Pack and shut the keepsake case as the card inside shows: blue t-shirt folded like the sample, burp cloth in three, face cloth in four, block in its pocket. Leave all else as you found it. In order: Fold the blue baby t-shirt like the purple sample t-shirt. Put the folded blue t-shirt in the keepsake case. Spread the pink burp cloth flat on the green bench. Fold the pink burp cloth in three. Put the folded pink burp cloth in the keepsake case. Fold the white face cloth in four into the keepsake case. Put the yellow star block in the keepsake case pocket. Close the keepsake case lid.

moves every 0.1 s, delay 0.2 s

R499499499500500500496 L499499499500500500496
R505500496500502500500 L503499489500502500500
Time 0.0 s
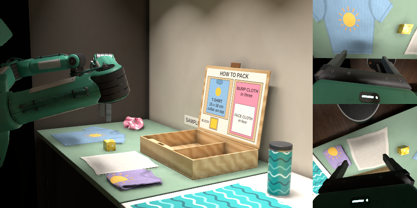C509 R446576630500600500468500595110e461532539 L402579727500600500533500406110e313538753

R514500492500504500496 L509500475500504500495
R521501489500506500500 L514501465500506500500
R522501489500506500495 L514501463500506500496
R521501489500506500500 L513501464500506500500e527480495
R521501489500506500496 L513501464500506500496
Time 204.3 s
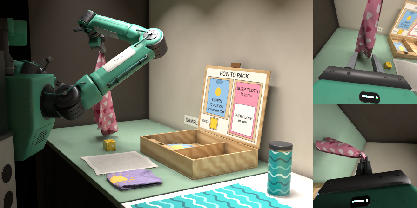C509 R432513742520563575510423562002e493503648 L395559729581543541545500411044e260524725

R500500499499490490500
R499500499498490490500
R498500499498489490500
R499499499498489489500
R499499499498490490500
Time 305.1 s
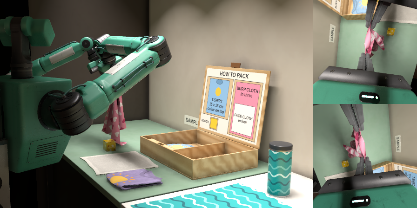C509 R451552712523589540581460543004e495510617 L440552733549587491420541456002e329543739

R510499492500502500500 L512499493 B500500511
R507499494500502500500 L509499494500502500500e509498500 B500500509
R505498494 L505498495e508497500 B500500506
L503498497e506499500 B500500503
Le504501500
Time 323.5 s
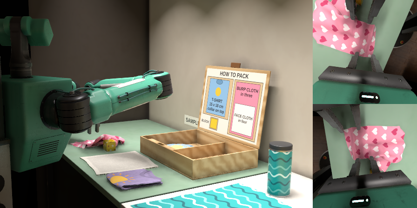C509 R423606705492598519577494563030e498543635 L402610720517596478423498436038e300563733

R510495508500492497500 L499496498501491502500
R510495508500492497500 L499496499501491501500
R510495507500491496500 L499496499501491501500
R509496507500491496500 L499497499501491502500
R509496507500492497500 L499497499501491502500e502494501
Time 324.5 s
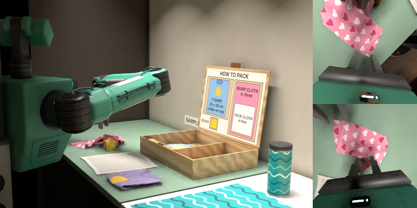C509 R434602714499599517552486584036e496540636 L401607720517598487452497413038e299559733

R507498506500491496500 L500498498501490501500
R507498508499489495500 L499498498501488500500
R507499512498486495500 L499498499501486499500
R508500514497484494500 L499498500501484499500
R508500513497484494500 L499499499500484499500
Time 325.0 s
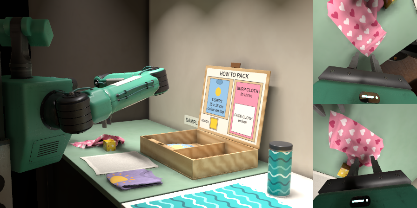C509 R438601719504599516535484592036e494540638 L400607720517598492469498405035e298559733

R507499513498484494500 L500498498500485499500
R506499514498484494500 L499498498501484498500
R505499514497484494500 L499498499501484498500
R504499514497484494500 L499499499501484499500e499497500
R503499514498484494500 L500499499501485499500
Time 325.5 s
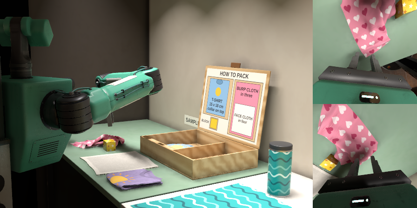C509 R441602727510599513503487599036e487540643 L400606720521598499499499400035e296559732

R502500513498484494500 L500498498501485499500
R501500513498484494500 L499499498501484499500
R499500513497484494500 L500499499501484498500
R497501513497484494500 L500499499500485498500
R496501511498485494500 L500499499500486499500
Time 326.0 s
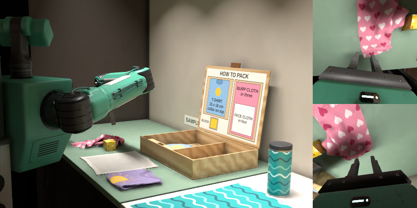C509 R443602735517598512472494596036e479540648 L399606720523597507529500404035e296559732

R497500506499490496500 L500499498501491500500
hold
L500499498500500500500
L500499499
R500501499500500500497 L500501499500500500497
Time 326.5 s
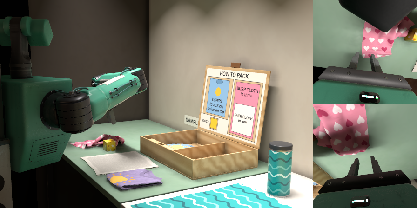C509 R441603740523597512452501588036e473541652 L399606720522597513548500412035e297559733

R496513497 L500511495500498500497
R493525495501500500495 L500521492500496500500
R492529495 L500524491500496500500e502507501
R493526496500500500497 L500521492500496500496
R495521496 L500517494500495500500
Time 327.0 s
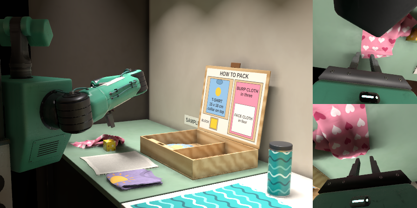C509 R440609740523597512452500588030e473544652 L399611719522597513550500414032e297561733

R497516497 L500514495500495500500
R498512498 L500511497
R499509498 L500508498
R500507498 L500506499
R500506499 L500505499
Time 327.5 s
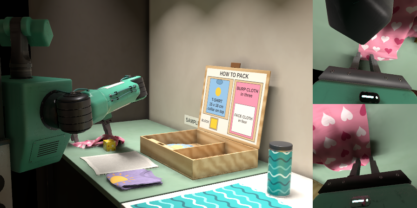C509 R437620739523597512452500588027e472550653 L399621716521597514557500418028e298564733

R500504499 L500503499
L500502499
R501501499
hold
hold
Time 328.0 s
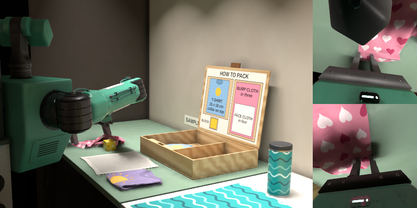C509 R437623739523597512452500588028e472551654 L399623716521597514557500418028e298566733

R501501499500500500493 L500501499500500500492
hold
hold
hold
R500501499500500500493 L500501499500500500493
hold
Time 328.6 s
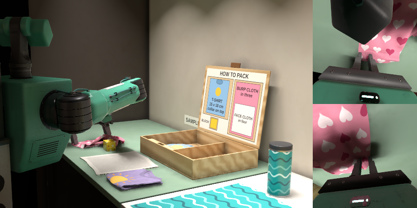C509 R437623739523597512452500588021e472551654 L399623716521597514557500418021e298566733

hold
hold
R500502499500500500494 L500502499500500501494
hold
hold
hold
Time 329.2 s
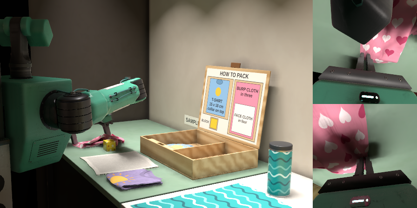C509 R437623739523597512452500588007e472551654 L399623716521597514557500418007e298566733

R501502499500500500495 L501502499500500500495
hold
L500502499
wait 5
R501490498 L500491499500502500500
R502479497 L501479499501504500500
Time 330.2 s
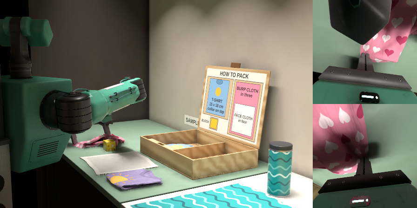C509 R437623739523597512452500588002e472552654 L399623716521597514557500418002e298566733

R503470496 L501471498501505499500
R503468495501500499500 L501469497501505499500
R504467495 L501469498500504499500
R504467495 L502468499500504500500
R504466496500500499500 L503466498501503499500
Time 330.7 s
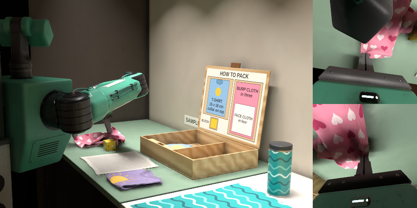C509 R438612738524596513452500588002e474545652 L399613716523596514551500414002e297562733

R505464495 L504464496e504482501
R505461494501500498500 L504461495501500499500
R506459493 L505460493501500499500
R506459493501500499500 L506459492501500499500
R506459493501501498500 L506459493501500498500
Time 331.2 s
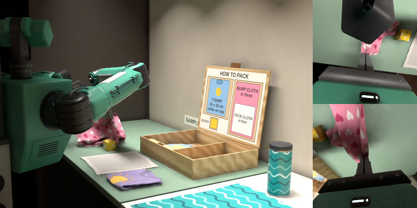C509 R441593736526596514452500588002e475535649 L401593715526596514548500412002e299553733

R506458493501501498500 L506459493
R506458494501500498500e498477492 L505459493501500499500
R506459495 L505459494501500499500
R505460495501500499500 L505460495501500498500
R505460495501500498500 L505460495501500498500
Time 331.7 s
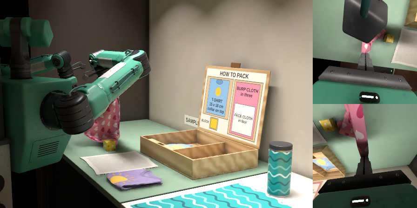C509 R444570733529595515452500588002e476522644 L404571712528595515547500412002e305543734

R505460495 L505460495e510479498
R504459496501500499500 L505460495501500499500
R504459496501500498500 L504460496501500498500
R504460496501500498500 L504460496501500498500
R504463496501500498500 L504462496
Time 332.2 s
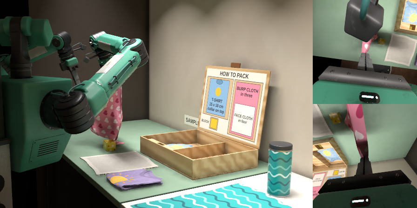C509 R446548731531594517452500588002e473512640 L406549709531594516547500412002e310532733

R503477497 L503477497501500499500
R501492498 L501492498
hold
hold
hold
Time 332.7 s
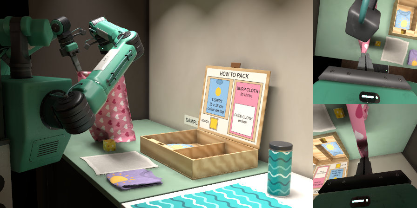C509 R448534730533593518452500588002e469506639 L408534708533593518547500412002e314526731

hold
R501499497
L501500498
hold
L500499498
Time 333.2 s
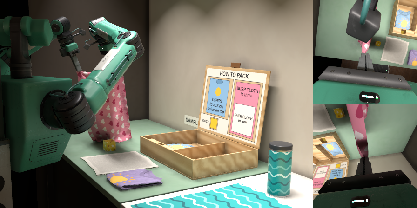C509 R448534730533593518452500588002e469505639 L408534708533593518547500412002e314526731

hold
hold
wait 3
R500498498 L500498498
R500493498e499495501 L500493498e500493499
R500486498e500487501 L501486498e500485500
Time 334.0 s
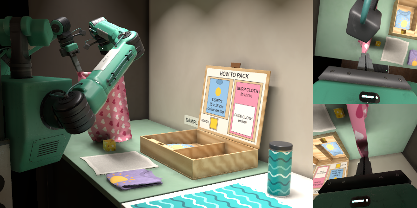C509 R448534730533593518452500588002e469505639 L408535708533593518547500412002e314526731

R500479497e500481501 L500479498e501480500
R501475498e498480501 L500475498e502478500
R501472498e496479502 L500472498e502478500
R500475498e498480502 L500475498e502479500
R500477498e499480502 L500478498e501479500
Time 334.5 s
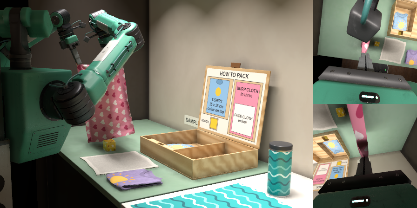C509 R448524729533593518452500588002e469497638 L408525708533593518547500412002e314517731

R500477499e499480502 L501478499e501479500
R500477499e499480502 L501477498e501479500
R500478498e499480501 L500477498e501479501
R500478498e499480501 L500477498e501480500
R500478498e499481501 L500478498e501480500
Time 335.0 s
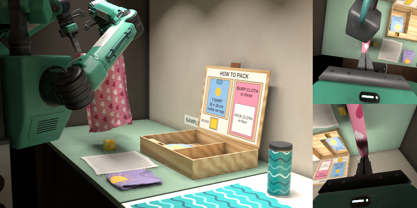C509 R448512730533593518452500588002e468485638 L408513708533593518547500412002e314505731

R501480498e500482502 L500480498e501481501
R501485498e502483502 L500485498e499483501
R500492498e501490502 L501492498
R500497498
L500499499
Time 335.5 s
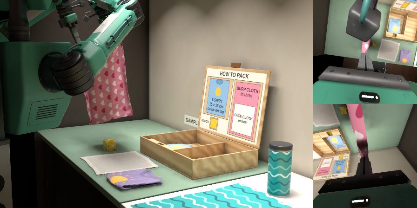C509 R448501729533593518452500588002e469474638 L408502708533593518547500412002e314493731

hold
hold
hold
hold
hold
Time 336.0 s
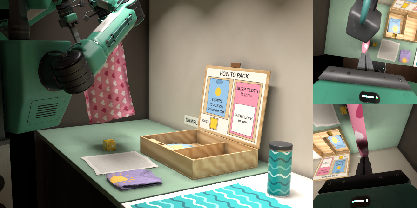C509 R448501730533593518452500588002e469473638 L408502708533593518547500412002e314493731

hold
hold
hold
hold
hold
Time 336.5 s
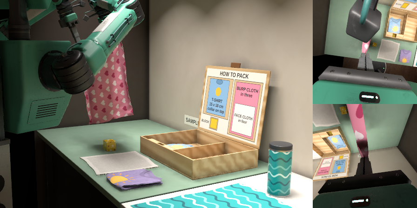C509 R448501730533593518452500588002e469473638 L408502708533593518547500412002e314493731

hold
hold
hold
hold
hold
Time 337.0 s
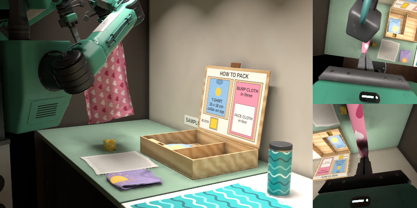C509 R448501729533593518452500588002e469473638 L408502708533593518547500412002e314493731

hold
hold
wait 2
B500500497
B501499487
B501498473
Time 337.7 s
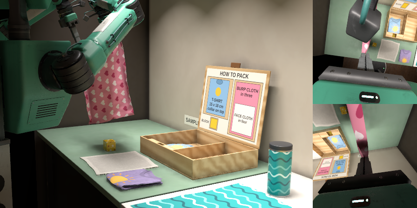C509 R448501729533593517452500588002e469473638 L408502708533593518547500412002e314493731

B502497459
B503497447
B503496438
B503496432
B503495428
